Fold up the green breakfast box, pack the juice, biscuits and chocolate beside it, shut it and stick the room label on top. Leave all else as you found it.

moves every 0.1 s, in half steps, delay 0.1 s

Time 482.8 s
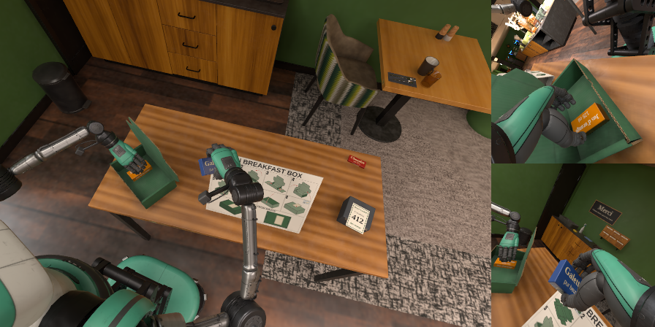C561 R492671343472590534470458586049t515513624i521577625m504576625r488574622l473572609e518688239 L402742375515598515430500571060t515491625i521416626m504416625r488416622l473413609e325687326

L496464494
hold
hold
R454526498497496492500 L485472495494484495500e471486491
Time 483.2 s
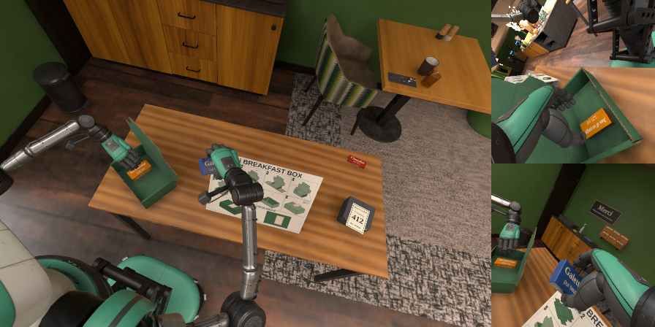C561 R492671343472590534470458586049t515513624i521577625m504576625r488574622l473572609e518688239 L401732373515598515430500571060t515491625i521416626m504416625r488416622l473413609e322684327

R409552496496490485500 L473444487487468490500e443476480
R388562498496488480500 L468432485486462487500
R389562496496490480500 L470434488485462486500
R391562497495490482500 L479432497485462486500
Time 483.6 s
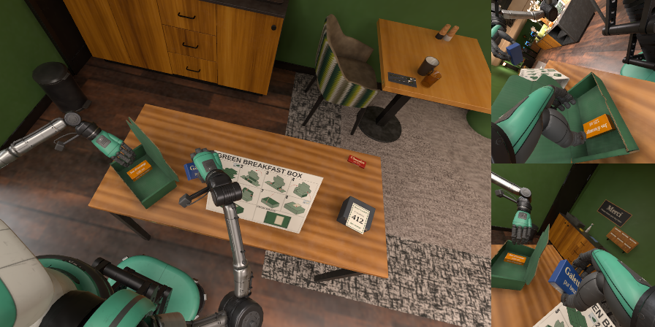C561 R477681343479593530462464585049t515513624i521577625m504576625r488574622l473572609e516691240 L397722371519598511418509556060t515491625i521416626m504416625r488416622l473413609e312680323

R393564498495488482500 L489434504484464488500
R393564498495488482500 L498434510485464489500
R393562498497488483500 L501432516486462487500
R393562498497488483500 L502432519485462486500
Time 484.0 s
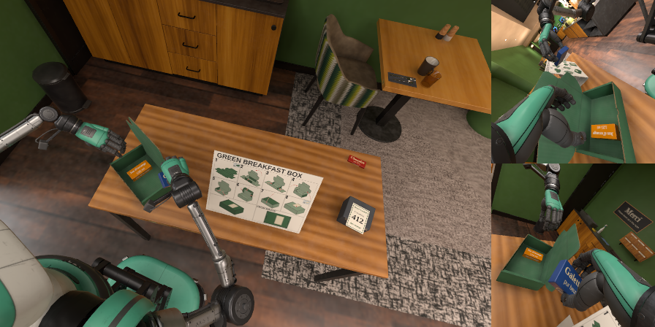C561 R453695342490596525450473583049t515513624i521577625m504576625r488574622l473572609e510696247 L394708372525597506407523529060t515491625i521416626m504416625r488416622l473413609e304675318

R391562497495488482500 L504432520485462486500
R395564501495490482500 L508432521486462487500
R402566511496488480500 L508432521486462487500e488474497
R422570534496488480500 L507432519486464487500e488472497
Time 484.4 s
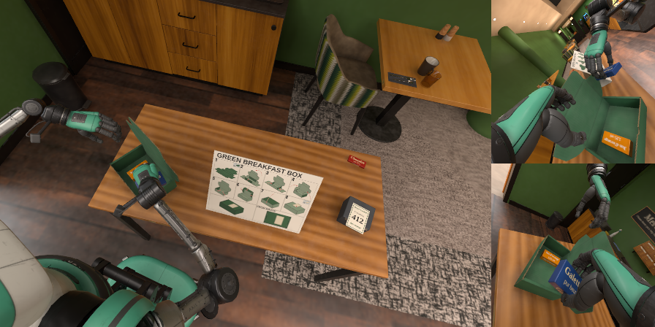C561 R431710342502598522441483579049t515513624i521577625m504576625r488574622l473572609e499701258 L395693376534594504406534499060t515491625i521416626m504416625r488416622l473413609e300671317

R444572557496488480500 L506434520486462487500
R462572575495488482500 L508434521485462486500
R476564577495488482500 L507438519486464487500
R490538548 L504460511493478492500
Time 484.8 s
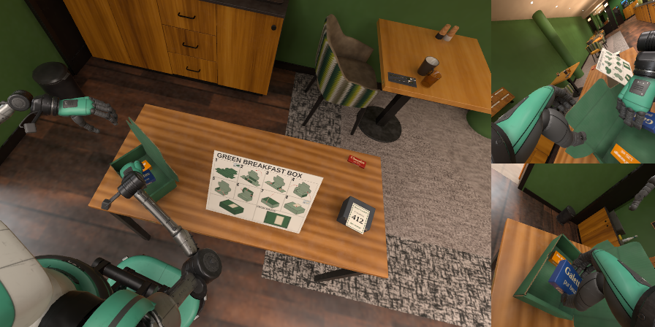C561 R417725353515597519432496573049t515513624i521577625m504576625r488574622l473572609e486702270 L397678381541591504414541469060t515491625i521416626m504416625r488416622l473413609e298666316

R499512517501498498500
hold
hold
hold
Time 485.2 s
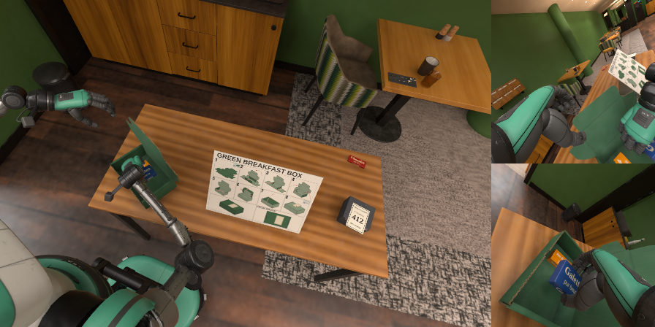C561 R416730359519597518430500571049t515513624i521577625m504576625r488574622l473572609e482700275 L397673382544590505419542459060t515491625i521416626m504416625r488416622l473413609e298664316

L500500500
R505516504
R511548510
R513572510
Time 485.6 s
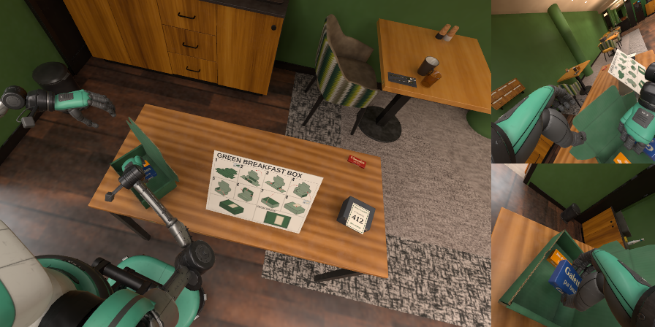C561 R416732359518597518430500571049t515513624i521577625m504576625r488574622l473572609e482701274 L397673382544590505419542459060t515491625i521416626m504416625r488416622l473413609e298664316

R508578506
R502574501
R499566497
R500552500
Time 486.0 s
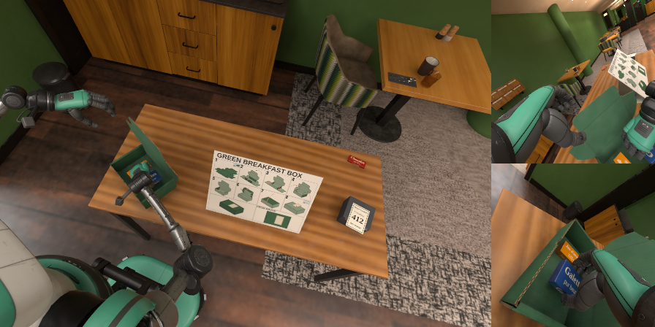C561 R418748361518597518430500571049t515513624i521577625m504576625r488574622l473572609e480705271 L398673382544590505419542459060t515491625i521416626m504416625r488416622l473413609e298664316

R500538500
R500522500
R501510498
hold
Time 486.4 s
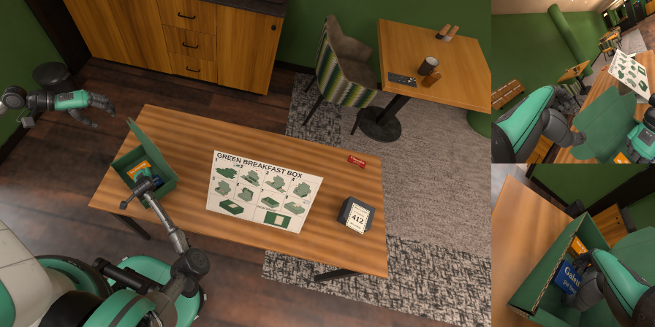C561 R418757361518597518430500571049t515513624i521577625m504576625r488574622l473572609e478707269 L397673382544590505419542459060t515491625i521416626m504416625r488416622l473413609e298664316

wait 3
Rt501510499i500494499m500496499
Rt500503500i500498500m500499500r500500501
Rt500499500i500501500m500501500r500501500l500501500
Rt500499500i500501500r500502500l500502500
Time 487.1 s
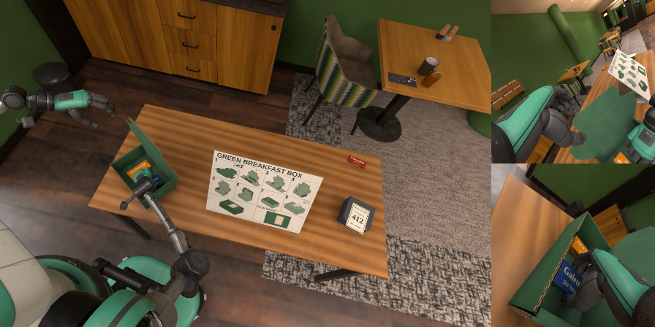C561 R418757361518597518430500571049t515512624i521577625m503576625r488574621l473572609e478707269 L397673382544590505419542459060t515491625i521416626m504416625r488416622l473413609e298664316

Rt500499500i500502500m500502500r500502500l500503500
Rt500498500i500502500m500503500r500503500l500503500
Rt500495500i500506500m500507500r500507500l500507500
Rt500493500i500509500m500510500r500513500l500515500
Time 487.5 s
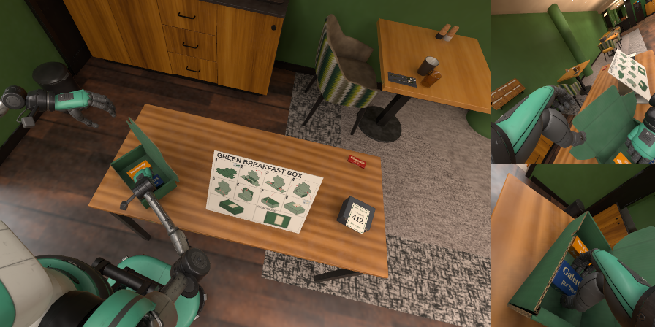C561 R418757361518597518430500571054t515510624i521579625m503579625r488576622l473575609e478707269 L397673382544590505419542459060t515491625i521416626m504416625r488416622l473413609e298664316

Rt500496500l500514500
hold
R500494500
R498476499i500501500m501500500
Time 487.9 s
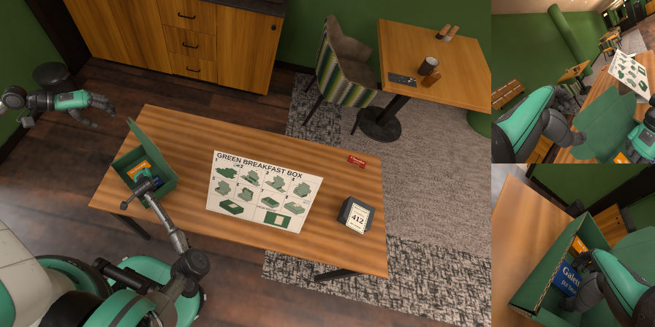C561 R418757361518597518430500571069t515504624i521588625m503589625r488589622l473590609e478707269 L397673382544590505419542459060t515491625i521416626m504416625r488416622l473413609e298664316

R498452499
R495430496
R493416492
R489406490
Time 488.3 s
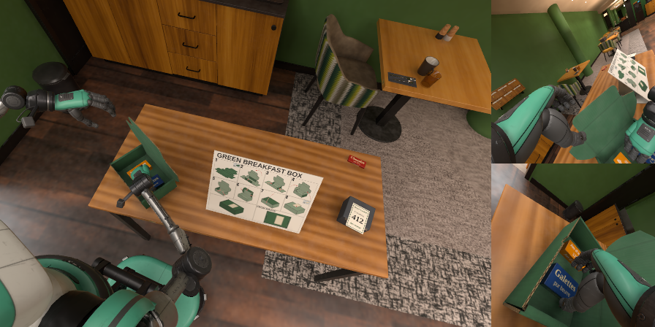C561 R417748361518597518430500571069t515504624i521589625m504589625r488589622l473589609e480705270 L397673382544590505419542459060t515491625i521416626m504416625r488416622l473413609e298664316

R487408490
R491440491
hold
R500498500
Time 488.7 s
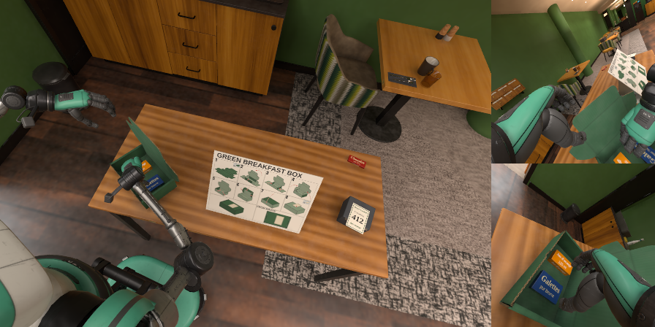C561 R415730358518597519430500571069t515504624i521589625m504589625r488589622l473589609e481702274 L397673382544590505419542459060t515491625i521416626m504416625r488416622l473413609e298664316

hold
R503494495500502500500t500498500i500503500m500503500r500503500l499505498
R515466465503506508500t500494500i500507500m500507500r500507500l499507497
R527436433505510518500i500506500r500506500e554508452
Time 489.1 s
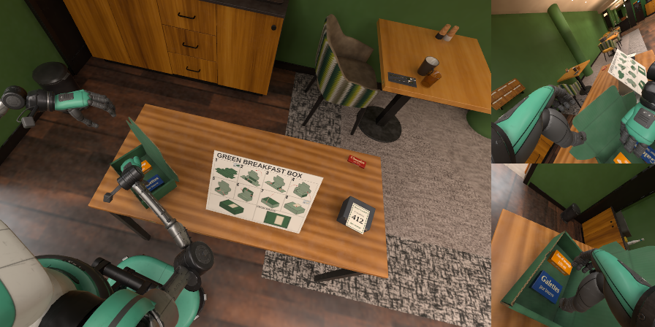C561 R415730358518597518430500572070t515504624i521589625m504589625r488590622l473590609e481702274 L397673382544590505419542459060t515491625i521416626m504416625r488416622l473413609e298664316

R539420419505514522500e563506442
R550418424505514522500
R571424449505512522500
R590428479503512521500
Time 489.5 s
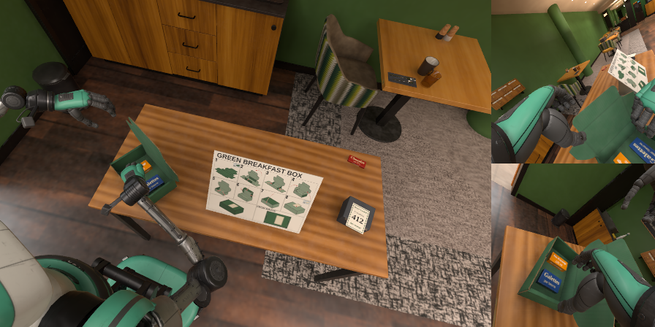C561 R423714343506597521438487577082t515498624i521595625m504596625r487596622l473593608e493703262 L398673382544590505419542459060t515491625i521416626m504416625r488416622l473413609e298664316

R601434497502512519500
R607436504503510517500
R607438507503510517500
R607438509505510518500
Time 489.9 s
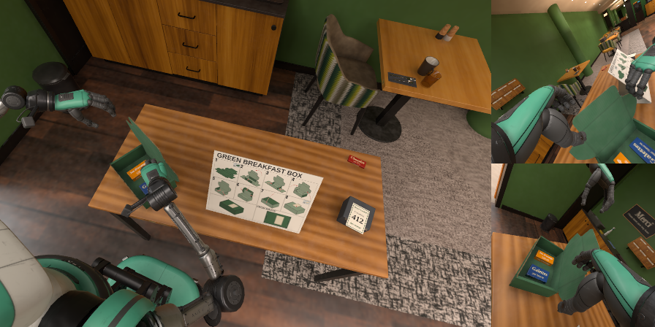C561 R443700341493597525447476581082t515498624i521595625m504596625r488596622l473593608e506699251 L397673382544590505419542459060t515491625i521416626m504416625r488416622l473413609e298664316

R607440509505510518500
R607440509503510517500
R607440509503512517500
R605440508505512518500
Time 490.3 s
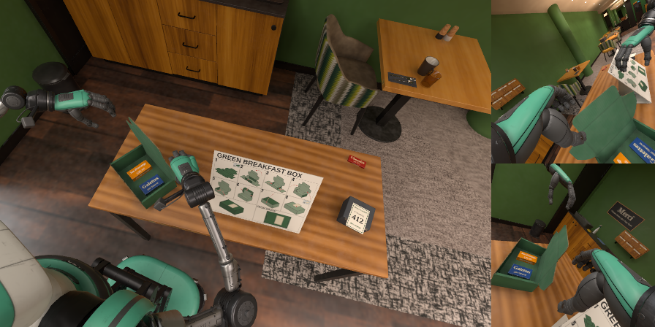C561 R466686342482594529457466584082t515498624i521595625m504596625r488596622l473593608e513693243 L397673382544590505419542459060t515491625i521416626m504416625r488416622l473413609e298664316

R606442506505510518500
R599444507504510515500
R560464504
R520488501501502503500
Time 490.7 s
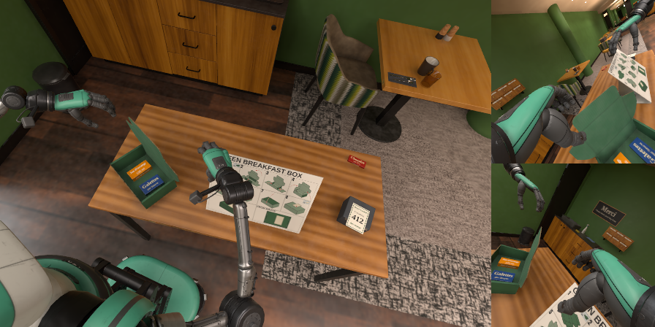C561 R488673344472590534469459585082t515498624i521595625m504596625r488596622l473593608e517688240 L398673382544590505419542459060t515491625i521416626m504416625r488416622l473413609e298664316

hold
hold
hold
hold
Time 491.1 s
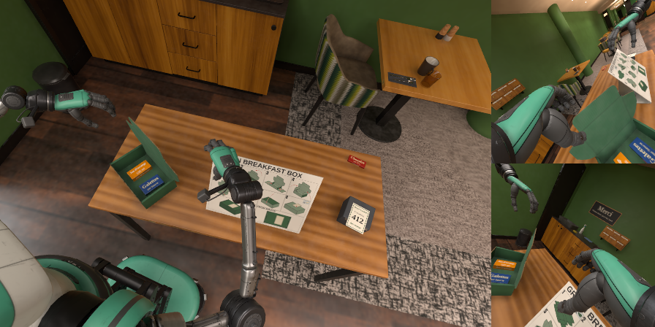C561 R491671344472590534470458586082t515498624i521595625m504596625r488596622l473593608e517688240 L397673382544590505419542459060t515491625i521416626m504416625r488416622l473413609e298664316

R500502500
R500502500
hold
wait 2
B500497501
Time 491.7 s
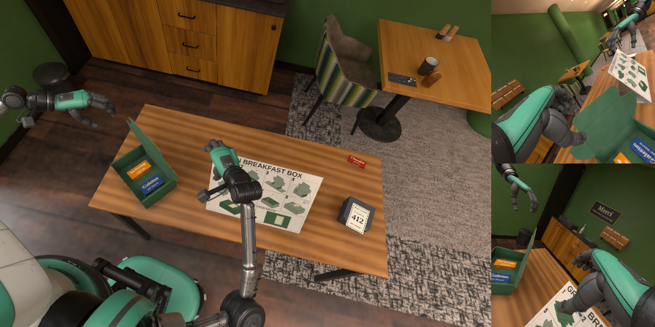C561 R491672344472590534470458586082t515498624i521595625m504596625r488596622l473593608e517688240 L397673382544590505419542459060t515491625i521416626m504416625r488416622l473413609e298664316

B500493504
B499488508
B499483511
B499479513
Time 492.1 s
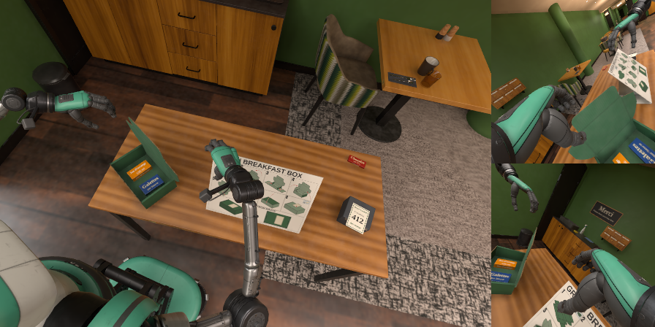C561 R492672345471590534469458585082t515498624i521595625m504596625r488596622l473593608e520688240 L398673381544590506420542458060t515491625i521416626m504416625r488416622l473413609e299664313

B499474516
B498470519
R503500499 B498465521
B498462523
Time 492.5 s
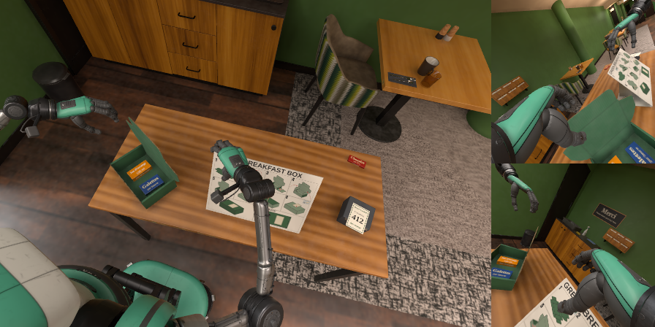C561 R497672344470590532464458583082t515498624i521595625m504596625r488596622l473593608e530688241 L402673376544590508422542454060t515491625i521416626m504416625r488416622l473413609e306664304

B498458526
B498454529
B498451531
B498449532
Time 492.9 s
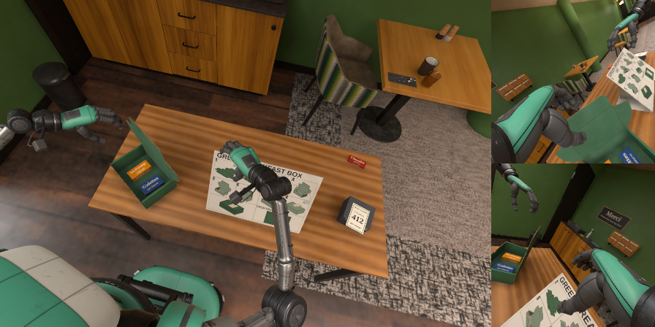C561 R505672344467590530458458581082t515498624i521595625m504596625r488596622l473593608e546688244 L407673368543590511425542449060t515491625i521416626m504416625r488416622l473413609e318664289

B498446533
B498443535
B498442536
B498441537
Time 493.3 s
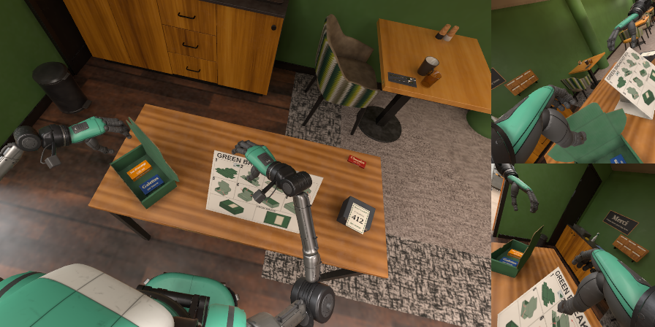C561 R517672345464590526449458575082t515498624i521595625m504596625r488596622l473593608e566688249 L417673358541590516432542440060t515491625i521416626m504416625r488416622l473413609e335664271

B498440537
B498439538
B498439538
B498439538
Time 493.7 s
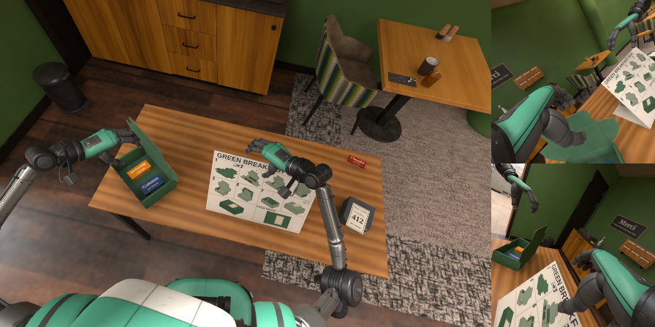C561 R528672347461590522441458569082t515498624i521595625m504596625r488596622l473593608e588688258 L428673349539590521439542433060t515491625i521416626m504416625r488416622l473413609e356664253

B498439538
B498440537
B498442536
B498444535
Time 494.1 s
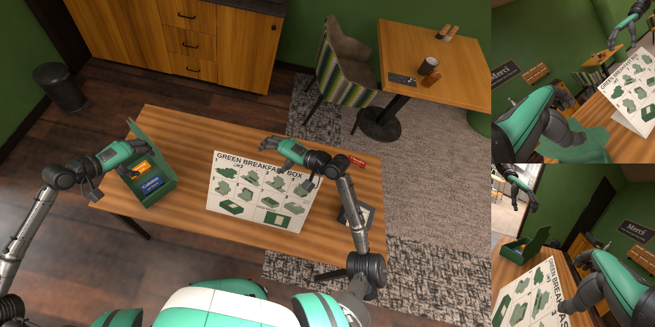C561 R540672351459590517434458562082t515498624i521595625m504596625r488596622l473593608e610688269 L440673341537590525447542426060t515491625i521416626m504416625r488416622l473413609e379664238

B498446534
B498448532
B498451530
B498454529
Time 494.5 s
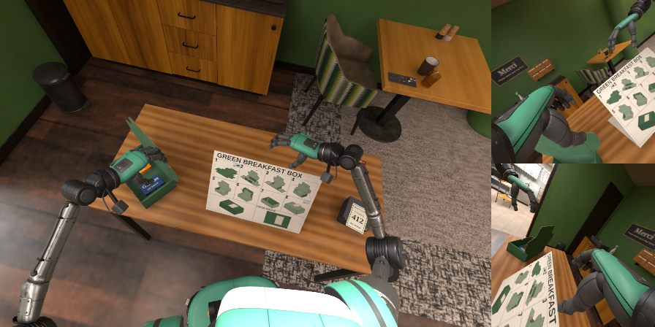C561 R550672355458590513428458555082t515498624i521595625m504596625r488596622l473593608e627688281 L451673335534590529455542421060t515491625i521416626m504416625r488416622l473413609e402664226

B498457527
B498461524
B498465521
B498469519
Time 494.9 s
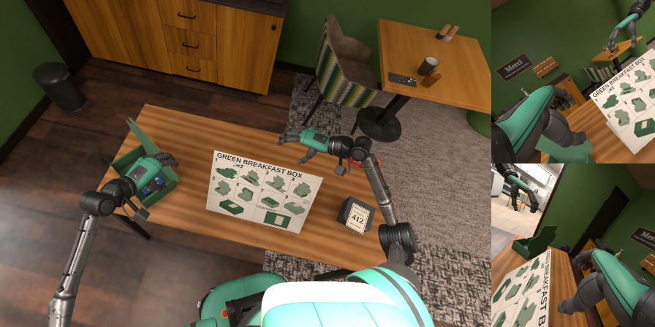C561 R557672359457590510424458549082t515498624i521595625m504596625r488596622l473593608e641688292 L460673332531590531461542418060t515491625i521416626m504416625r488416622l473413609e420664219

B499474517
B499479514
B499483510
B499487507
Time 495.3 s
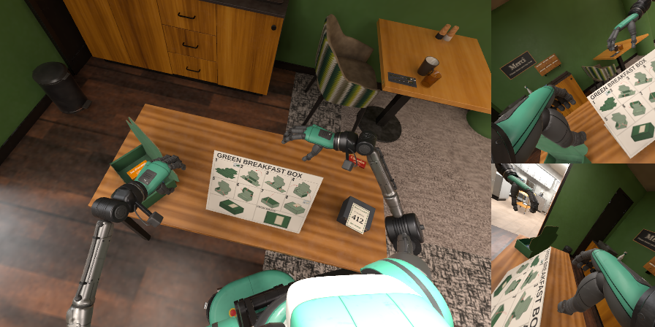C561 R561672361456590508422458546082t515498624i521595625m504596625r488596622l473593608e648688299 L465673330530590533465542417060t515491625i521416626m504416625r488416622l473413609e432664215

B499492505
hold
hold
hold
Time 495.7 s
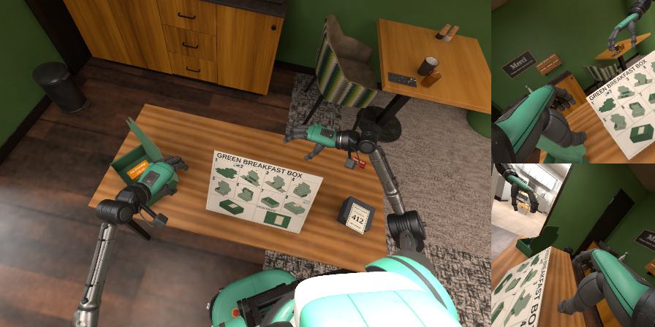C561 R562672362456590507421458544082t515498624i521595625m504596625r488596622l473593608e651688301 L467673329529590533466542416060t515491625i521416626m504416625r488416622l473413609e436664213

hold
hold
hold
hold
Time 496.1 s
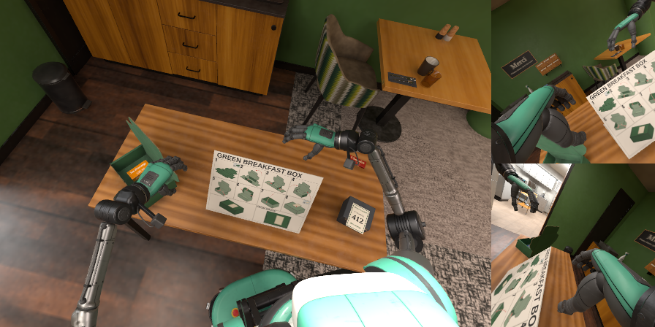C561 R562672362456590507421458545082t515498624i521595625m504596625r488596622l473593608e651688301 L467673329530590533466542416060t515491625i521416626m504416625r488416622l473413609e436664213

hold
R505500503498504499500
R547504518496520494500
R591508532492536489500
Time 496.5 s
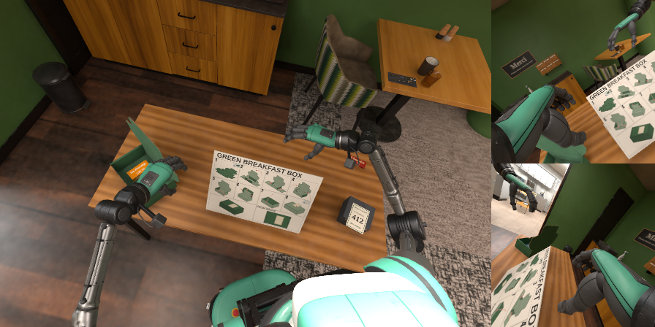C561 R563672363457590507422459547082t515498624i521595625m504596625r488596622l473593608e651688301 L467673329530590533466542416060t515491625i521416626m504416625r488416622l473413609e436664213

R613508538490542489500
R615506542492540489500
R613504543494532490500
R611502542494526490500
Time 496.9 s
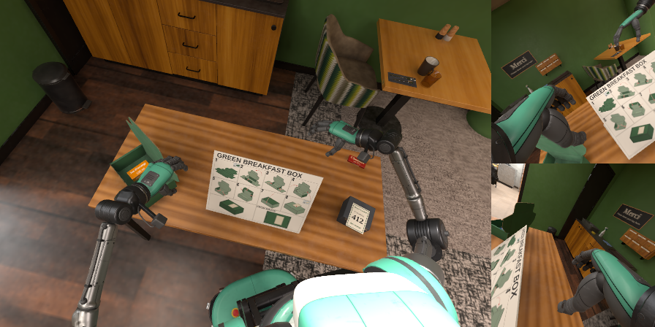C561 R588674372467594513437468571082t515498624i521595625m504596625r488596622l473593608e662682294 L467673329530590533466542416060t515491625i521416626m504416625r488416622l473413609e436664213

R613500543494522493500
R613498541494520493500
R613500541494520493500
R613498543496520494500
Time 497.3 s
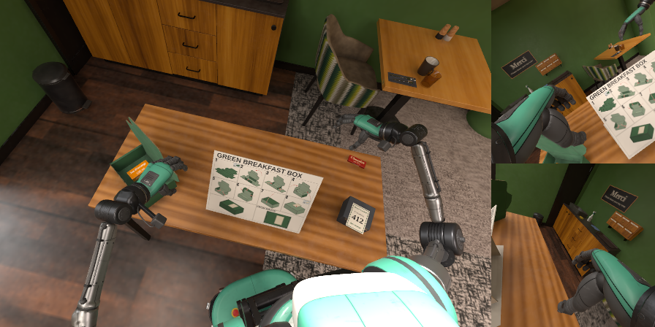C561 R612674381474596513448475582082t515498624i521595625m504596625r488596622l473593608e669677290 L467673329530590533466542416060t515491625i521416626m504416625r488416622l473413609e436664213

R613498543496520494500
R611500542495520491500
R609514541495524491500
R602532537494528490500
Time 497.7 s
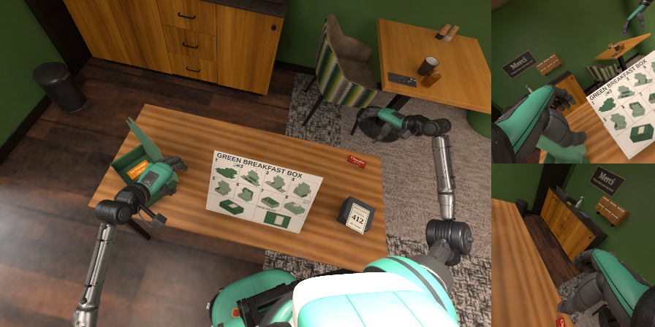C561 R637674391480597513460480589082t515498624i521595625m504596625r488596622l473593608e670672290 L467673329530590533466542416060t515491625i521416626m504416625r488416622l473413609e436664213

R579566529492534489500
R556592522491542487500
R542610518492544485500
R534614516492544485500
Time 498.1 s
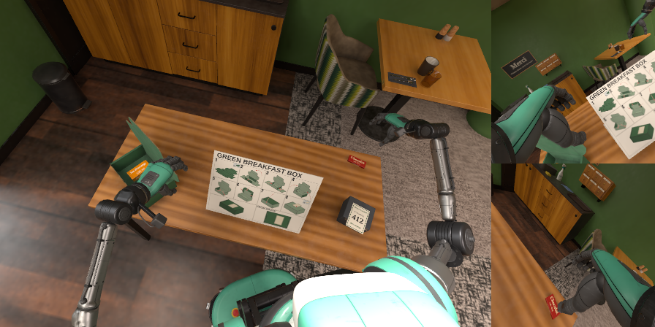C561 R654690397491599510485489598082t515498624i521595625m504596625r488596622l473593608e671672289 L467673329530590533466542416060t515491625i521416626m504416625r488416622l473413609e436664213

R531618515491544487500
R532618515491544487500
R532616515492542485500
R532616515492542485500
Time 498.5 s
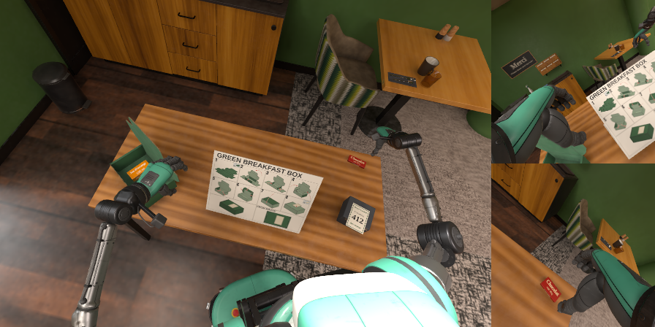C561 R661712400501600505513495599082t515498624i521595625m504596625r488596622l473593608e668678290 L467673329530590533466542416060t515491625i521416626m504416625r488416622l473413609e436664213

R531616515491544487500
R528608516491542487500
R515566511495526491500
R500522504500508496500
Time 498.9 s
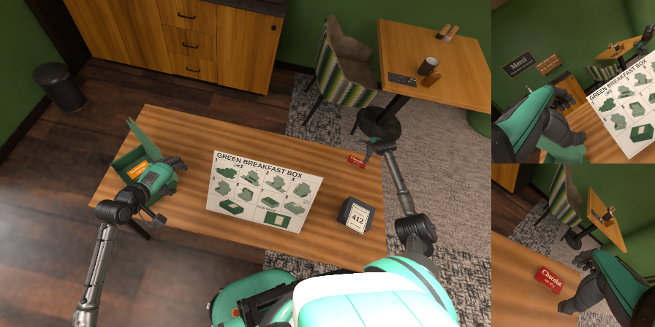C561 R670739403511599493546501589082t515498624i521595625m504596625r488596622l473593608e657686298 L467673329529590533466542416060t515491625i521416626m504416625r488416622l473413609e436664213

hold
hold
hold
hold
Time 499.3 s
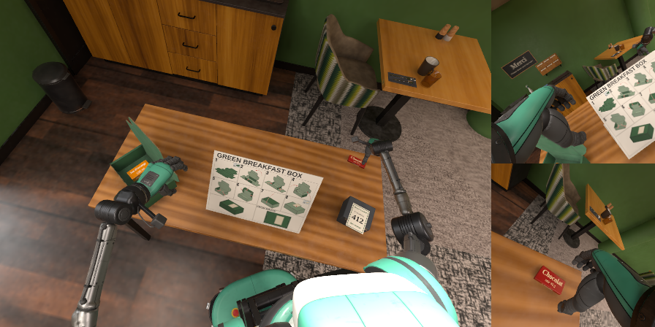C561 R670739403512599494547500588082t515498624i521595625m504596625r488596622l473593608e655687299 L467673329530590533466542416060t515491625i521416626m504416625r488416622l473413609e436664213

hold
R497500501
hold
hold
